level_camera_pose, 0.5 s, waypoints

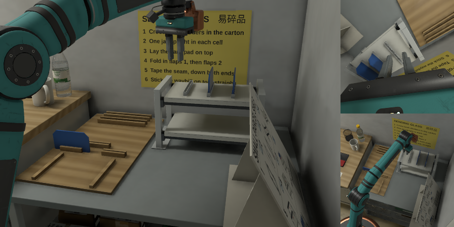R 13 202 1008, 3 100 7, -82 -2 58, 26. Base. Camera 509, -1 36 93, 100 2 0
R503551502503600507418498558026 B500500500

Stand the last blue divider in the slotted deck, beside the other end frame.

R456570494502600503471498596026
